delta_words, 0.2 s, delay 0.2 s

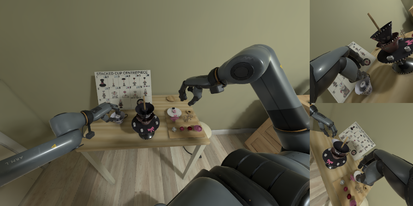R 137 265 351, -7 99 11, -57 -13 81, 19, tips 17 29 123, 25 65 125, 6 65 125, -13 40 66. L -215 407 398, 25 86 44, -44 50 -74, 19, tips 16 -29 124, 25 -65 125, 6 -65 125, -13 -40 66. Base. Head -34 39. Camera 1306, 0 62 78, 100 0 0

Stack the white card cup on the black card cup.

R right 1 tipaway 0t500500500i500500500m500499500r500500500 L left 63 down 50 away 43 tipaway 1 cw 11 tipright 1 open 1t500500500i500500500m500501500r500500500 B500500500
